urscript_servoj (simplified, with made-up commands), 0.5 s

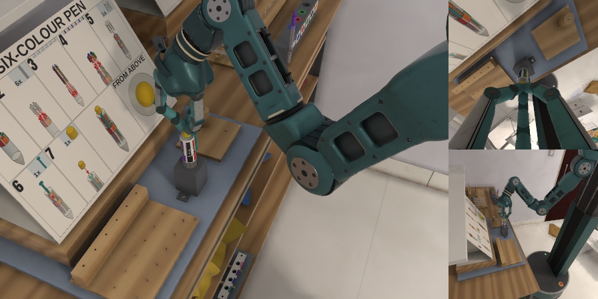R joints 21 22 112 32 -103 146, 488 -90 184, 0 2 -100, -87 -50 -1, 0, tips 0 -8 152, 6 4 153, -8 5 153. Torso joints 708. Base. Camera 146 419 760, 32 -61 -73, -89 -46 0
servoj([0.3596, 0.3761, 1.9521, 0.5544, -1.8001, 2.5470])
rq_move(255)
set_thumb([0.000, -0.008, 0.152])
set_index([0.006, 0.004, 0.153])
set_middle([-0.008, 0.005, 0.153])
set_torso([0.708])
set_base([0.000, 0.000, 0.0000])

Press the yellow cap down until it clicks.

servoj([0.3576, 0.3569, 1.9099, 0.5460, -1.7640, 2.5236])
set_thumb([0.000, -0.001, 0.149])
set_index([-0.004, -0.002, 0.147])
set_middle([0.002, -0.001, 0.148])
set_torso([0.707])
set_base([0.000, 0.000, 0.0003])
